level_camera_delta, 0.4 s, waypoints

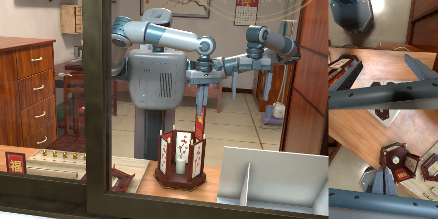R 160 376 1266, 0 100 0, -93 0 -37, 3. L 375 333 1378, 0 100 0, 100 0 5, 128. Base. Camera 655, 1 28 96, 100 -4 0

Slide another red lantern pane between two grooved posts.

R500590500501499500497 L500500500500500500500 B501500500
